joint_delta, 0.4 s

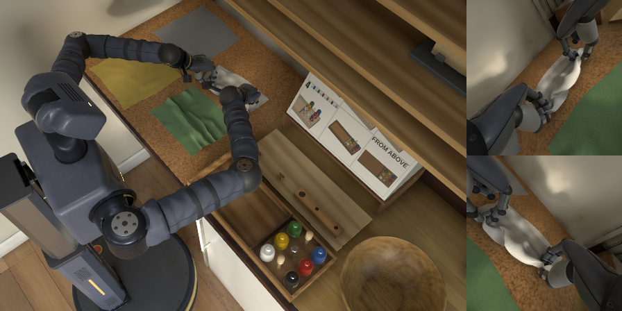R joints 86 6 -99 73 -125 51 -125, 631 101 14, 6 3 -100, 89 45 7, 0, tips 16 43 122, 23 57 124, 6 58 124, -10 42 56, -22 42 51. L joints 56 59 -63 108 46 -61 43, 575 261 15, 7 -1 -100, -99 14 -7, 0, tips 17 -42 122, 23 -56 125, 6 -54 123, -10 -43 56, -22 -41 51. Torso joints 699. Base. Camera 67 -691 1332, 27 42 -87, 84 -55 0

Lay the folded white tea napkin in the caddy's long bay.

R498497501492499493498500t501511496i499493497m499494497r500500500l501499500 L499497500493497507499500t500488495i498508497m500505498r500500500l500500500 B500500500
